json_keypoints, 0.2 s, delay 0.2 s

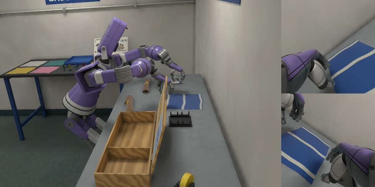R 535 -82 983, 0 0 -100, 100 0 0, 46, tips 15 16 124, 21 77 126, 4 78 125, -13 78 122. L 610 135 993, 0 0 -100, -100 1 0, 41, tips 15 -19 124, 21 -74 125, 4 -74 125, -12 -75 122. Base. Camera 671 -1718 1628, -17 91 -37, 99 16 -6
{"right": {"points": [535.2, -82.0, 1103.3, 501.9, -82.4, 983.4, 568.0, -82.5, 983.2], "thumb": [14.9, 16.4, 124.4], "index": [20.8, 77.3, 125.6], "middle": [3.7, 77.7, 125.3], "ring": [-12.8, 77.8, 121.7]}, "left": {"points": [609.8, 134.4, 1112.9, 580.0, 134.7, 992.8, 640.6, 134.3, 993.0], "thumb": [14.8, -18.7, 124.3], "index": [21.1, -74.5, 124.9], "middle": [4.0, -74.4, 125.0], "ring": [-12.4, -74.7, 121.8]}, "base": [0.0, 0.0, 0.000]}

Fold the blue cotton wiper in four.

{"right": {"points": [553.1, -80.2, 1102.8, 520.7, -80.6, 982.9, 585.0, -80.7, 982.7], "thumb": [14.9, 17.4, 124.4], "index": [20.8, 76.3, 125.6], "middle": [3.7, 76.7, 125.3], "ring": [-12.8, 76.8, 121.7]}, "left": {"points": [623.8, 135.5, 1111.5, 592.5, 135.9, 991.4, 656.0, 135.5, 991.7], "thumb": [14.7, -17.5, 124.3], "index": [21.1, -75.9, 124.9], "middle": [4.0, -75.9, 125.0], "ring": [-12.4, -76.2, 121.8]}, "base": [0.0, -0.1, 0.000]}
